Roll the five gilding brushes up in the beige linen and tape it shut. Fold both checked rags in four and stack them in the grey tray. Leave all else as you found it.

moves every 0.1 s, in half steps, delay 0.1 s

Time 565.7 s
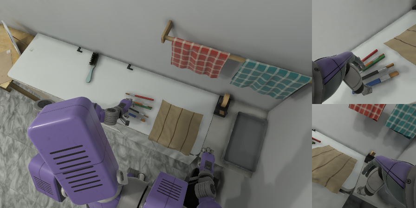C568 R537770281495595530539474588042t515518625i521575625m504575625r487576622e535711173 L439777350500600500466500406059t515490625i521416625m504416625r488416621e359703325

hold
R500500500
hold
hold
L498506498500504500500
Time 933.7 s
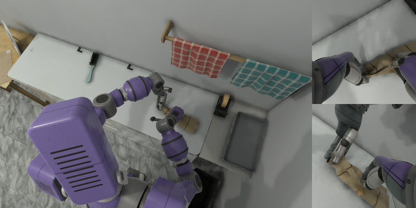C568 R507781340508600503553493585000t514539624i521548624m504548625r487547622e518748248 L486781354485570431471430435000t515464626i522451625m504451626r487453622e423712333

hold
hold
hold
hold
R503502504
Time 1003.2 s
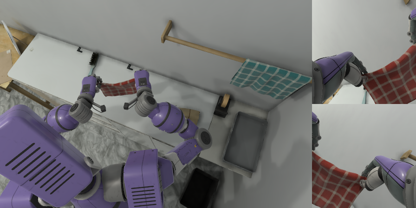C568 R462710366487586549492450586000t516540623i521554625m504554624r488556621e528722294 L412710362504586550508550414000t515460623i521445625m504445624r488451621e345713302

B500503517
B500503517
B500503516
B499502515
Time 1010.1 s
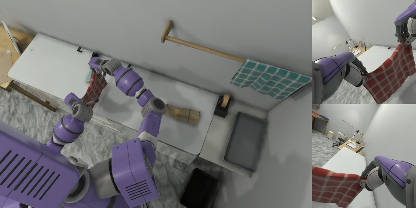C568 R395741398470595512425469558000t516540623i521554625m504554624r488556621e480717328 L375741353481595526575531441000t515460623i521445625m504445624r488451621e350732280

hold
hold
hold
hold
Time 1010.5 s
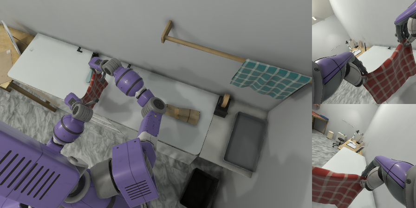C568 R395741398470595512425469558000t516540623i521554625m504554624r488556621e480717328 L375741353481595526575531441000t515460623i521445625m504445624r488451621e350732280

R504508499 L502508500
R506518499 L506518499500498500500
R511528496 L513526496
R517532493500498500500 L519530493
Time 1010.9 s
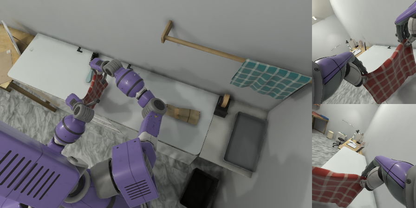C568 R396744398470595512425469558000t516540623i521554625m504554624r488556621e480718327 L376744353481595525575531442000t515460623i521445625m504445624r488451621e351733279

R521534490 L523534490502498500500
R523532490500498500500 L523534490
R525532490 L523532490500500502500
R525530490 L523530490500500502500
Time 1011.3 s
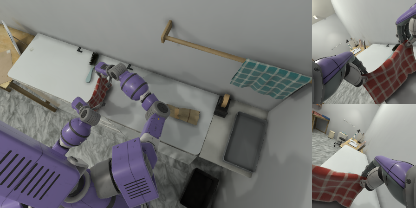C568 R402752396470595512424469557000t516540623i521554625m504554624r488556621e485722324 L381752350480595526576532443000t515460623i521445625m504445624r488451621e355737276

R524530488500500502500 L524530488
R524528488 L526530487500500502500e513508496
R526526487502500502500 L529528489
R529528489 L528526487502500502500
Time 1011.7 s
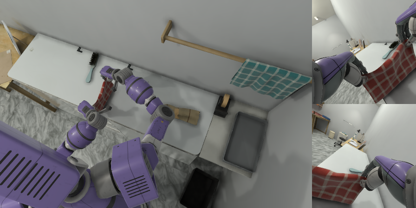C568 R407758393469594513425467557000t516540623i521554625m504554624r488556621e491725320 L387758348479594527575533443000t515460623i521445625m504445624r488451621e359739275

R529528489 L528526487
R526526487500500502500 L526526487
R528526487 L528526487
R528526487500500502500 L530526487500500502500
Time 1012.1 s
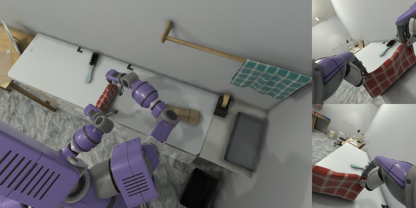C568 R413764390468594513425467557000t516540623i521554625m504554624r488556621e496727316 L393764345479594527575534443000t515460623i521445625m504445624r488451621e363742273

R530526487 L530524487
R530526487500500502500e528500485 L528526487502500502500
R528526487 L530526487
R528524487502500502500 L528524487
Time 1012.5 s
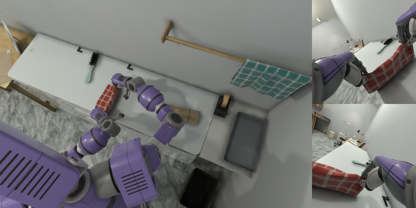C568 R419769388467593514425465557000t516540623i521554625m504554624r488556621e500728313 L399769342477593528575535444000t515460623i521445625m504445624r488451621e367743272

R530524487 L530522487500500502500
R530524487 L530524487
R532524486500500502500 L530524487502500502500e522502498
R532524486 L532524486e517496505
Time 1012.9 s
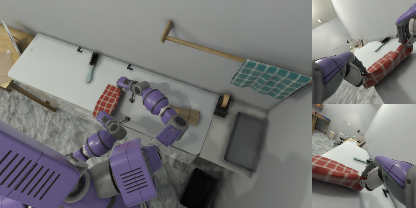C568 R427775385466593515426464556000t516540623i521554625m504554624r488556621e506728308 L406775339476593529574537444000t515460623i521445625m504445624r488451621e373745270

R530522487502500502500 L530522487502500502500e516494509
R530522487 L530522487e521498504
R532522484500500502500 L530520487500500502500e526502498
R532522484501500504500 L534520484500500502500e530504495
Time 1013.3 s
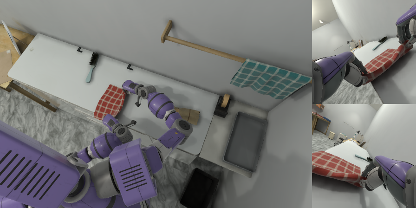C568 R433780382465592516426462556000t516540623i521554625m504554624r488556621e510729303 L413780336475592530574539445000t515460623i521445625m504445624r488451621e378744271

R532522484 L534520484502500502500e531504493
R532520486502500502500 L532520486502500502500
R527514489 L525516490
R517512493502500502500 L517510491500500502500e520504486
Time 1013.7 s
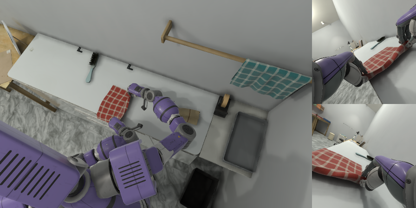C568 R440784378463591517427460556000t516540623i521554625m504554624r488556621e513730298 L420784333473591531573540445000t515460623i521445625m504445624r488451621e385745269

R510506496 L509504494
hold
L500502500
hold
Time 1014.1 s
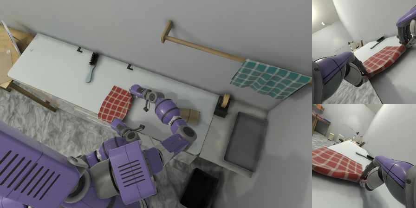C568 R441785378463591518427459555000t516540623i521554625m504554624r488556621e514731297 L421784333473591531573541445000t515460623i521445625m504445624r488451621e386746268

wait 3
Rt500507498i499495498m500500499r500502500 L502500500t501493497i499505498m500501499r500498500
R502500500t500497500i499503500m500506501r499507501 Lt501502500i499497500m500495501r500491501
Rt499487501i500512500m500513501r500510501 L504500499t500513501i500488500m500488501r500483501
R504500497t500483502i500515501m500515502r500510501 Lt500516502i500486501m500487501r500482501
